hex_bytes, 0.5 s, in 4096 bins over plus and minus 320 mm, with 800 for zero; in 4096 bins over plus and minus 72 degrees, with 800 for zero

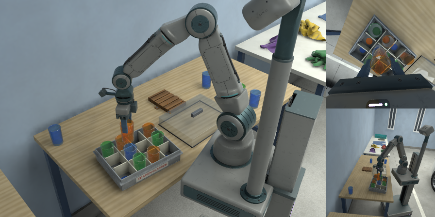R -153 875 1083, 0 100 1, 15 -1 99, 55. Base. Camera 1076, -1 59 81, 100 1 0

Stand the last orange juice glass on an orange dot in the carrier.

8DE6B4878800800800925800800800
